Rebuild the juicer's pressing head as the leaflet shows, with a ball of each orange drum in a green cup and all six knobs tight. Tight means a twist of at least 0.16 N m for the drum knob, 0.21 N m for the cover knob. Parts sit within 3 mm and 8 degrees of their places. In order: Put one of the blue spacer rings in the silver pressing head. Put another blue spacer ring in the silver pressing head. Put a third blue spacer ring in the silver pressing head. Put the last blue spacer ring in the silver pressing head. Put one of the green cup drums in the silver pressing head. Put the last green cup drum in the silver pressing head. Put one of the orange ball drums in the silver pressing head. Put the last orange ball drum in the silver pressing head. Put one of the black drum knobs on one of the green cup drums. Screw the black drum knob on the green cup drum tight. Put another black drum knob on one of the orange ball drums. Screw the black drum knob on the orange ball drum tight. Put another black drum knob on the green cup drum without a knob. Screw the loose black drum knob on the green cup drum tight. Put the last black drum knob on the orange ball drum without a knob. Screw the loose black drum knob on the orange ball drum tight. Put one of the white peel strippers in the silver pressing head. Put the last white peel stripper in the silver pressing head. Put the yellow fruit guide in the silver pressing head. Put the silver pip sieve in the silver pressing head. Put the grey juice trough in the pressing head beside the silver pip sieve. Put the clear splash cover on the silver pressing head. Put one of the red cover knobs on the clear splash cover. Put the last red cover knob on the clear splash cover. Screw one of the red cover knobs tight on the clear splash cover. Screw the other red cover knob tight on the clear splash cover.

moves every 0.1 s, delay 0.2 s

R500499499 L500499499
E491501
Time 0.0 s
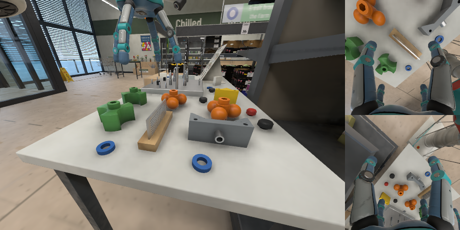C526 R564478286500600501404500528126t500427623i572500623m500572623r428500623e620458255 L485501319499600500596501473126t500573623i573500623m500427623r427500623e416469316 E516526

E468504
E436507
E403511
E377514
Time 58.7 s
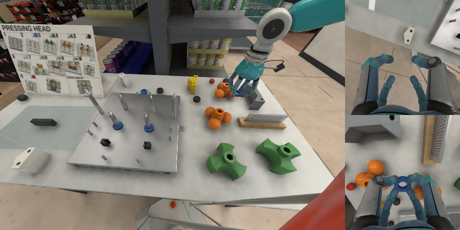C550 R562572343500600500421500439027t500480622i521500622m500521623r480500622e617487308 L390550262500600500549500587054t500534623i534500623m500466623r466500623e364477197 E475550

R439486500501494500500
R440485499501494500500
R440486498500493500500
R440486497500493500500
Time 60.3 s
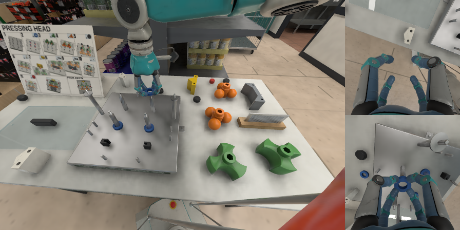C550 R480562332500600500443500418027t500480622i521500622m500521623r480500622e550498320 L390550262500600500549500587054t500534623i534500623m500466623r466500623e364477197 E475550

hold
hold
hold
R501503499t500516492i479500489m500477487r521500489
R501507499t500515492i480500490
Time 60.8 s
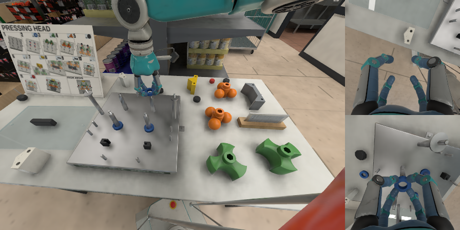C550 R480562332500600500443500418027t500480622i521500622m500521623r480500622e550497321 L390550262500600500549500587054t500534623i534500623m500466623r466500623e363477197 E475550

R501510498m500478488r520500490
R501511499
R501519499t500514493i481500491m500479489r519500491
R500526500
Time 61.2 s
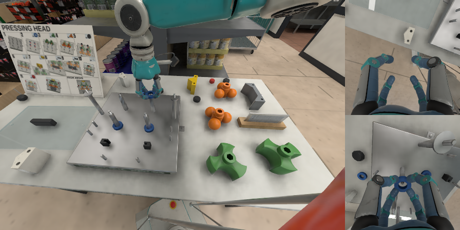C550 R480566332500600500443500418027t500480622i521500622m500521622r480500622e550498320 L390550262500600500549500587054t500534623i534500623m500466623r466500623e364477197 E475550

R500527499
R500524499i482500491
R500521499
R500518499
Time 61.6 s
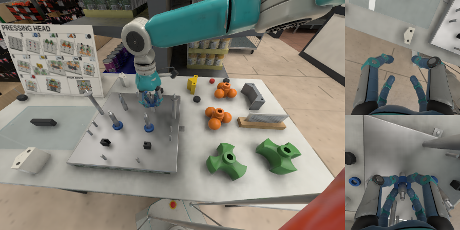C550 R480577332500600500443500418028t500480622i521500622m500521622r480500622e548503317 L390550262500600500549500587054t500534623i534500623m500466623r466500623e364477197 E475550

R500515499
R501512500
R501506499
hold
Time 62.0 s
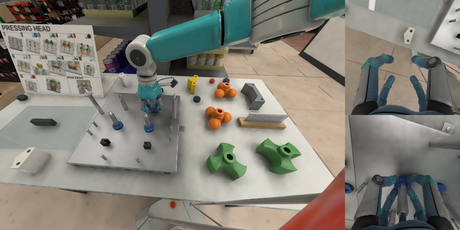C550 R480586332500600500443500418028t500480622i521500622m500521622r480500622e545507314 L390550262500600500549500587054t500534623i534500623m500466623r466500623e364477197 E475550

hold
Rt500510495i486500494m500484493r514500494
Rt500504498i495500498m500494498r505500498
R500498500t500499500i501500500m500501500r499500500
Rt500498500i502500500m500502500r498500500
Rt500497500i503500500m500503500r497500500
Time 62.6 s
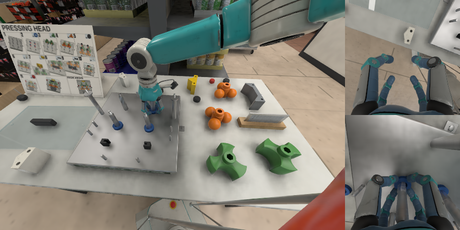C550 R480587332500600500443500418029t500479623i522500622m500522623r479500622e545508313 L390550262500600500549500587054t500534623i534500623m500466623r466500623e364477197 E475550

Rt500496500i504500500m500504500r496500500
Rt500493500i506500500m500507500r494500500
Rm500507500
hold
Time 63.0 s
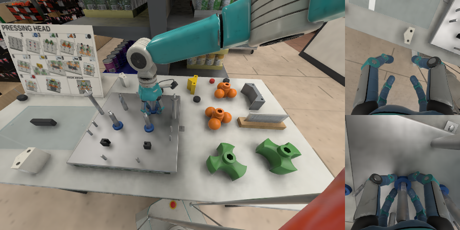C550 R480587332500600500443500418036t500475623i525500623m500525623r475500622e545508313 L390550262500600500549500587054t500534623i534500623m500466623r466500623e364477197 E475550

Rm500502501r498500501
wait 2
R500497499r498500500
R500492499
R501483499i500500501r499500500
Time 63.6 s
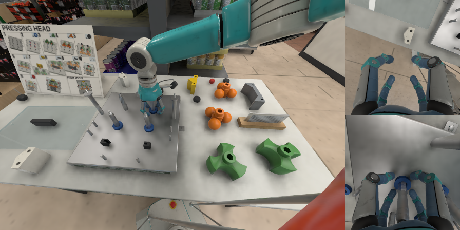C550 R480586332500600500443500418046t500470623i529500623m500530623r471500623e545508313 L390550262500600500549500587054t500534623i534500623m500466623r466500623e363477197 E475550

R501469500
R501458500
R500453499m500499500
R501455499500501500500
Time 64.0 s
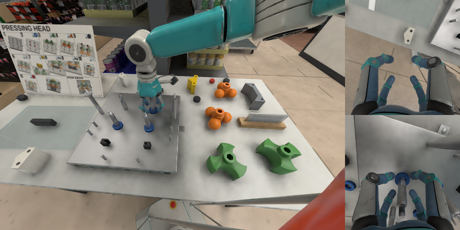C550 R480580332500600500443500418047t500470623i530500623m500530624r470500623e547505315 L390550262500600500549500587054t500534623i534500623m500466623r466500623e364477197 E475550

R501464500500508500500e505483510
R501472499499516500500t500498501i502500500m500502500r498500500
R500473499499526500500
R500471500500532499500t500496500i504500499m500504499r497500500
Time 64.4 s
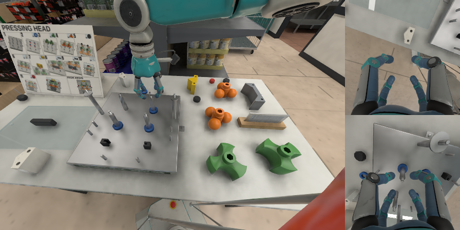C550 R480562332500600501439500421046t500470623i529500624m500530624r470500623e551497321 L390550262500600500549500587054t500534623i534500623m500466623r466500623e364477197 E475550

R500472501500532499500i503500500
R501476501500527500500m500502500r498500500
R502483502500520500500i501500500
R501490503500514500500
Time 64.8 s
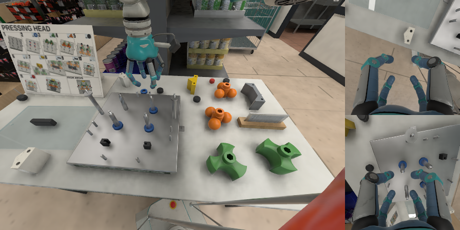C550 R480551332500600500412500453052t500467623i533500623m500533623r467500623e551494322 L390550262500600500549500587054t500534623i534500623m500466623r466500623e364477197 E475550

R501498502500511500500
R500503500500509500500
R500503499
hold
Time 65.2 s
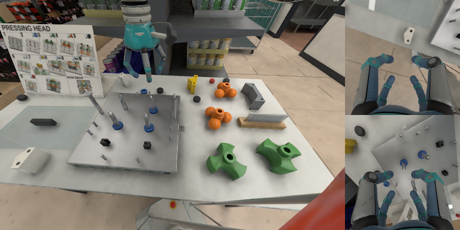C550 R480547333500600500403500475054t500466623i533500623m500534623r466500623e552493323 L390550262500600500549500587054t500534623i534500623m500466623r466500623e364477197 E475550

hold
hold
hold
R501498499
R501498498
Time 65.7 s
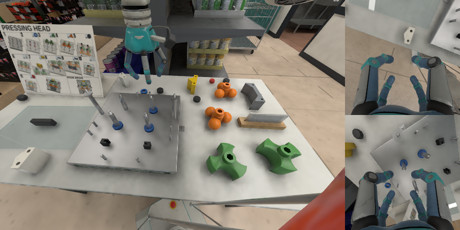C550 R480548333500600500402500479054t500466623i533500623m500534623r466500623e552494322 L390550262500600500549500587054t500534623i534500623m500466623r466500623e364477197 E475550

hold
hold
hold
B500500498
B500500492
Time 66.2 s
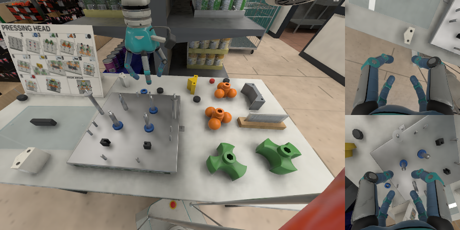C550 R480548333500600500402500479054t500466623i533500623m500534623r466500623e552494322 L390550262500600500549500587054t500534623i534500623m500466623r466500623e364477197 E475550

B499500482
B499500471
R502498498500501500500 L502498499 B499499463
B499498455
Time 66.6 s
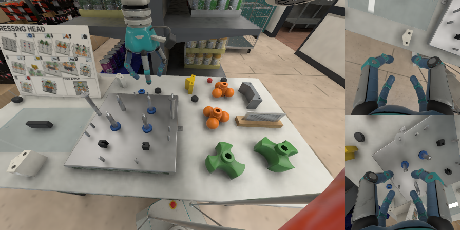C550 R481548333500600500402500479054t500466623i533500623m500534623r466500623e551494323 L390549262500600500549500587054t500534623i534500623m500466623r466500623e364477196 E475550

L500499501 B498496448
R500499501 B498495440
B498493434
R501499500 L501498500 B498491429
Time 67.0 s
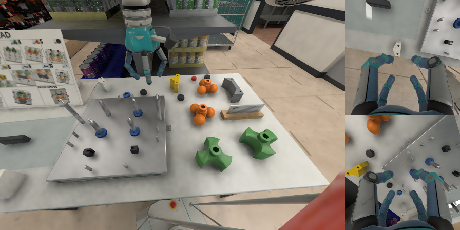C550 R481548333500600500402500480054t500466623i533500623m500534623r466500623e550494323 L390550262500600500549500587054t500534623i534500623m500466623r466500623e364477195 E475550

B498489424
B497487421
R501498500 B496484421
L500499499 B496481421
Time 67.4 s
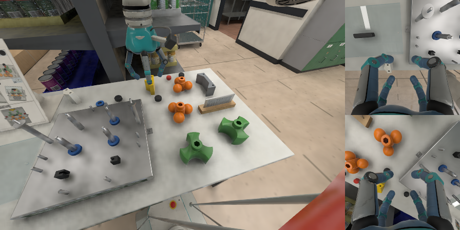C550 R481548333500600500402500480054t500466623i533500623m500534623r466500623e549494324 L391549263500600500549500587054t500534623i534500623m500466623r466500623e364477194 E475550

B496478421
B495475423
R500499500 B495473421
L501498499 B496470420
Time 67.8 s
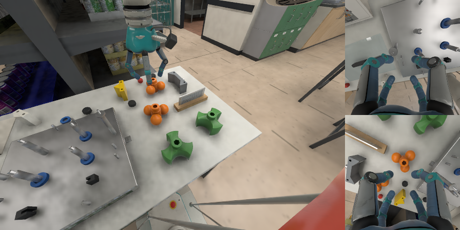C550 R481548333500600500402500480054t500466623i533500623m500534623r466500623e550494324 L391550263500600500549500587054t500534623i534500623m500466623r466500623e364477194 E475550

B498467424
B499465427
B501463433
B503461440
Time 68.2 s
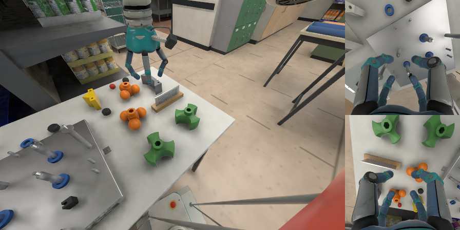C550 R481548333500600500402500480054t500466623i533500623m500534623r466500623e550494324 L391549263500600500549500587054t500534623i534500623m500466623r466500623e364477194 E475550

B504459455
L500499500 B504457473
B504456479
L500498496 B503455485
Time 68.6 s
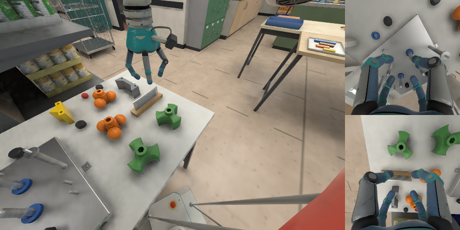C550 R481548333500600500402500480054t500466623i533500623m500534623r466500623e552494322 L391549263500600500549500587054t500534623i534500623m500466623r466500623e364477196 E475550

R501498499 B503454493
hold
hold
L500498498
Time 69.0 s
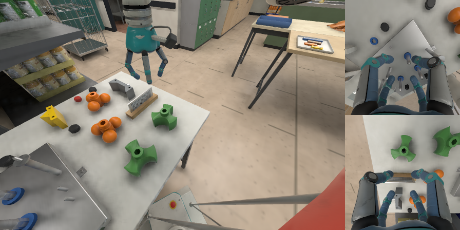C550 R481548333500600500402500480054t500466623i533500623m500534623r466500623e552494322 L391549262500600500549500587054t500534623i534500623m500466623r466500623e364477197 E475550

hold
R500499499
hold
hold
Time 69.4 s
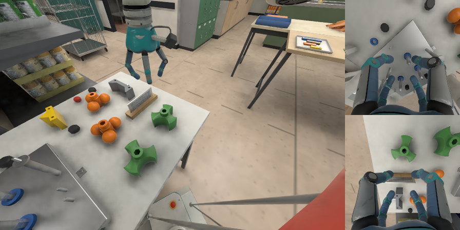C550 R481548333500600500402500480054t500466623i533500623m500534623r466500623e552494322 L391549262500600500549500587054t500534623i534500623m500466623r466500623e363477198 E475550

hold
hold
hold
B500500500 E508500
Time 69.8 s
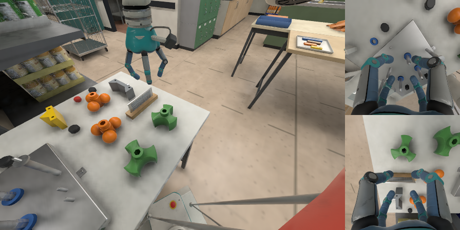C550 R481548333500600500402500480054t500466623i533500623m500534623r466500623e552494322 L391549262500600500549500587054t500534623i534500623m500466623r466500623e364477198 E475550

E529500
E562500
R499498497 L500498497 E596500
R498499499 L499499498 E622500
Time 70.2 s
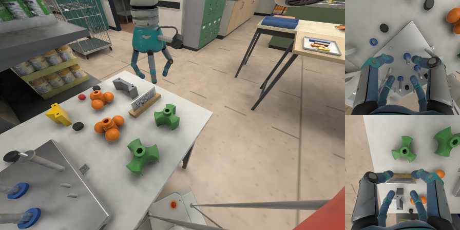C550 R488548334500600500401500487054t500466623i533500623m500534623r466500623e558494319 L393549269500600500555500584054t500534623i534500623m500466623r466500623e362477206 E479550

E636500
R501498499 L501499499 E634500
L501499500 E618500
E589500
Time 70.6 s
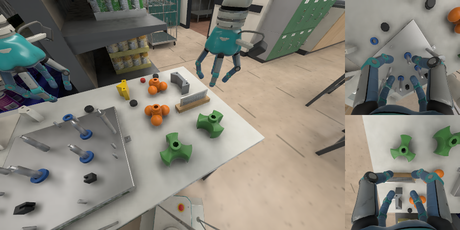C550 R539548327500600500407500536054t500466623i533500623m500534623r466500623e593494279 L425549316500600500588500547054t500534623i534500623m500466623r466500623e367477276 E508550

R500499499 E554500
hold
hold
hold
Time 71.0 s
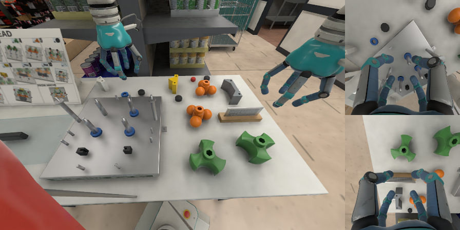C550 R572548306500600500426500568054t500466623i533500623m500534623r466500623e605494242 L462550337500600500599500512054t500534623i534500623m500466623r466500623e393477321 E529550

hold
hold
hold
R503496495500501500500 L498499501500502500500
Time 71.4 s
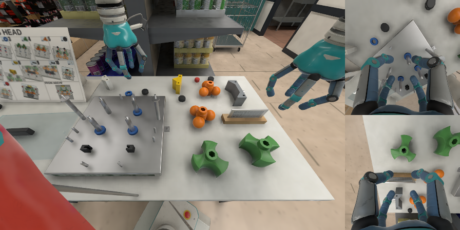C550 R573548305500600500428500569054t500466623i533500623m500534623r466500623e605494240 L464550338500600500600500510054t500534623i534500623m500466623r466500623e395477323 E530550

R507494489500503500500 L496502503500505500500
R516495477500506500500 L493511507500509500500
R523498466500508500500 L490519511500513500500
R531500457500510500500 L486524515500516500500
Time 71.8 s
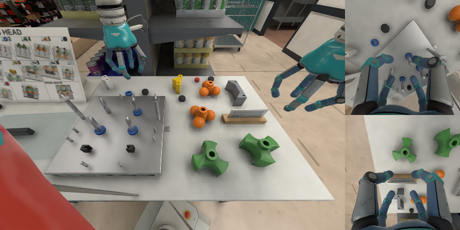C550 R576547302500600500430500571054t500466623i533500623m500534623r466500623e607494238 L463551339500600500600500504054t500534623i534500623m500466623r466500623e395477323 E530550

R535501453500511500500 L482524517501518500500
R537500452500511500500 L478523520501519500500
R537499452499511500500 L476522522501519500500
R537498452499512500500 L476524524500520500500
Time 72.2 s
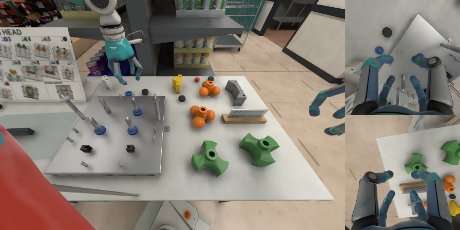C550 R589548284500600501441500581054t500466623i533500623m500534623r466500623e619496221 L456561346500600500598500480054t500534623i534500623m500466623r466500623e394480322 E530550

R536497454500511501500 L479527524500521500500
R533496458500510500500 L483529524501522500500
R528496464499509500500 L485530524501521500500
R519499475499506500500 L488531520500520500500
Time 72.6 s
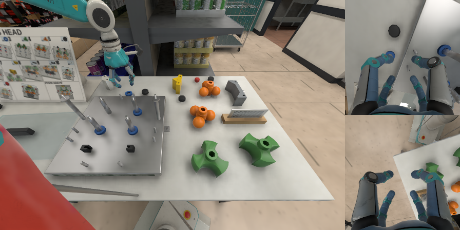C550 R605547264500600501455499589054t500466623i533500623m500534623r466500623e628492198 L447573357500600500588500452054t500534623i534500623m500466623r466500623e394483321 E530550

R511502486500504500500 L491529516500518500500
R504502493 L495522509501513500500
R501500497 L498514504501509500500
L499506501
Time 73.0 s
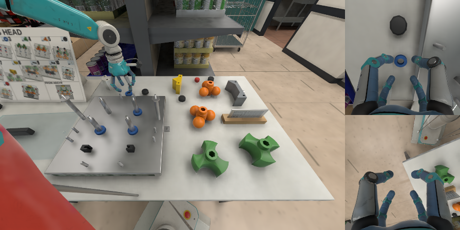C550 R613548255500600500463500593054t500466623i533500623m500534623r466500623e631488185 L442586365500600499571500430054t500534623i534500623m500466623r466500623e400491322 E530550

L499501500
hold
hold
hold
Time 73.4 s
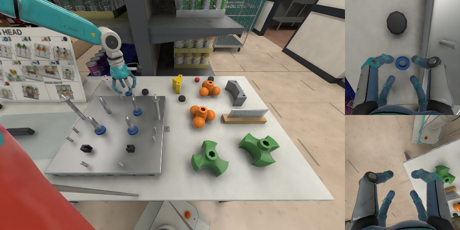C550 R613548254500600500463500593054t500466623i533500623m500534623r466500623e631488185 L442590365500600500567500426054t500534623i534500623m500466623r466500623e402494322 E530550

hold
L500501500
L500505500
L500510499
L500512499
L500510499
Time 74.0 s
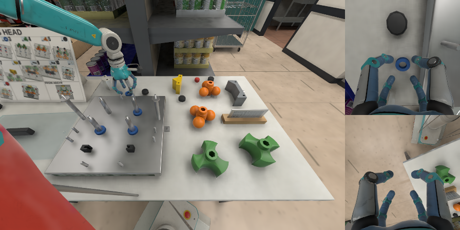C550 R613548254500600500463500593054t500466623i533500623m500534623r466500623e631488185 L442591365500600500567500426054t500534623i534500623m500466623r466500623e402495322 E530550

L500506500
L499502500
hold
Lm500500501r500500501
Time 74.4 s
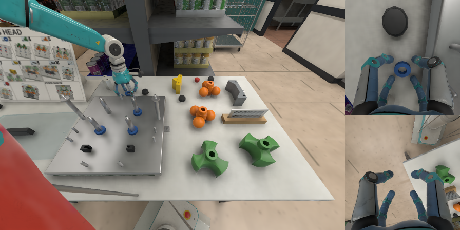C550 R613548254500600500463500593054t500466623i533500623m500534623r466500623e631488185 L442595365500600500567500426054t500534623i533500623m500467623r466500622e404498321 E530550

hold
Lt500496500i496500500m500503501r503500501
Lt500489500i488500500m500511500r511500500
Lt500489500m500512500r512500500
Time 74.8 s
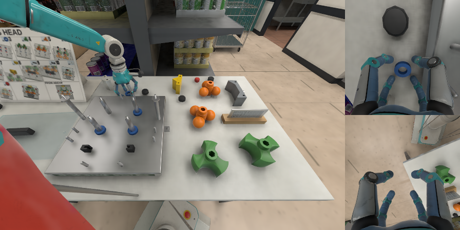C550 R613548254500600500463500593054t500466623i533500623m500534623r466500623e631488185 L442595366500600500567500426054t500534623i533500623m500467623r467500623e404498321 E530550

Lt500488500i488500500m500513500r512500500
Lt500498499i496500499m500504499r503500499
Lt500493497i488500495m500511495r511500496
Lt500487493i480500489m500520489r520500490
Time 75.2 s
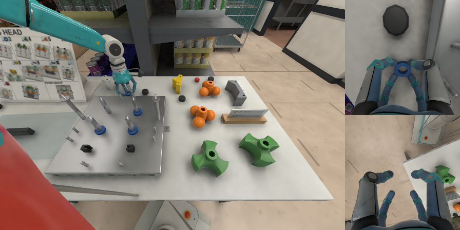C550 R613548254500600500463500593054t500466623i533500623m500534623r466500623e631488185 L442595366499600500567501426032t500522623i523500623m500477623r477500623e405498321 E530550

Lt500483491i476500486m500524487r524500487
L500499499t500484492i477500487m500523488r523500488
L500494499i477500488
L500489499
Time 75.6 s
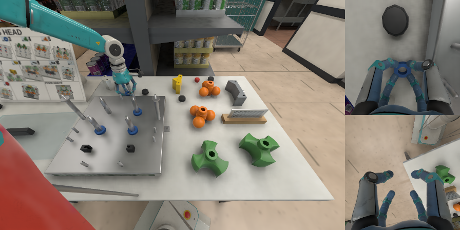C550 R613548254500600500463500593054t500466623i533500623m500534623r466500623e631488185 L442596365500600500567500426028t500520622i520500622m500479622r479500622e405498321 E530550

L500485500
L500485500
hold
L499496500
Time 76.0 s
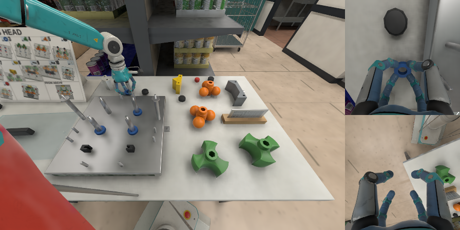C550 R613548254500600500463500593054t500466623i533500623m500534623r466500623e631488185 L442592365500600500567500426028t500520622i520500622m500479622r479500622e403496321 E530550

hold
hold
L499492498500498500500
L499484497500495500500
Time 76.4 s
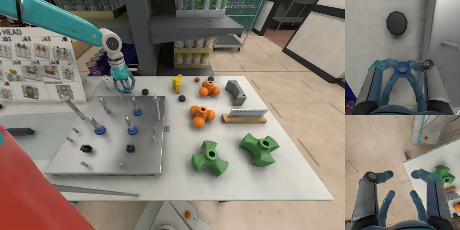C550 R613548254500600500463500593054t500466623i533500623m500534623r466500623e631488185 L442591365500600500567500426028t500520622i520500622m500479622r479500622e402495321 E530550

L497477493500492500500
L495473488500490500500
L492470482500488500500
L490470477500486499500
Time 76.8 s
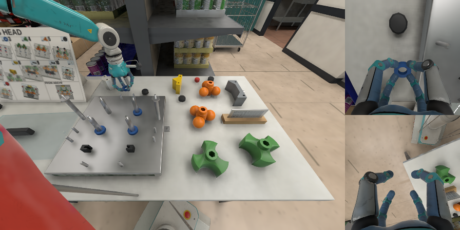C550 R613548254500600500463500593054t500466623i533500623m500534623r466500623e631488185 L441585364500600500572500431028t500520622i520500622m500479622r479500622e399491321 E530550

L487469471500484499500
L486468466499483500500
L486469463499483500500
L488472462499483500500
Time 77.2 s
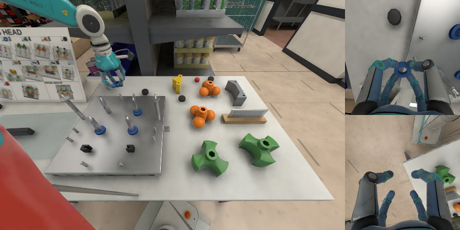C550 R613548254500600500463500593054t500466623i533500623m500534623r466500623e631488185 L437573355500600501585500447028t500520622i520500622m500479622r479500622e388481318 E530550

L491478464499484500500
L496486466499486500500
L500494468500488500500
L502501471500489500500
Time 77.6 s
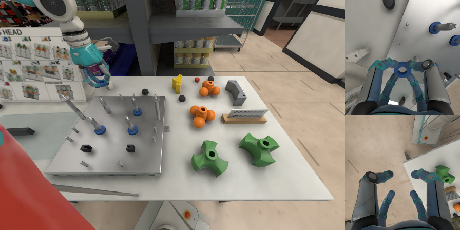C550 R613548254500600500463500593054t500466623i533500623m500534623r466500623e631488185 L433562339500600500595500470028t500520622i520500622m500479622r479500622e378469311 E530550

L502506481499492500500
L502508491499496500500
L500506497500498500500
hold
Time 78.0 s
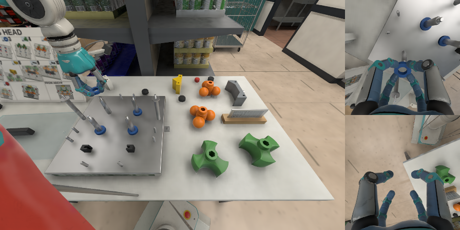C550 R613548254500600500463500593054t500466623i533500623m500534623r466500623e631488185 L433562328500600500599500485028t500520622i520500622m500479622r479500622e376468309 E530550

hold
hold
L501502500t500485493i479501489m499521490r521501489
L501506500t500486494m499520491r521501490
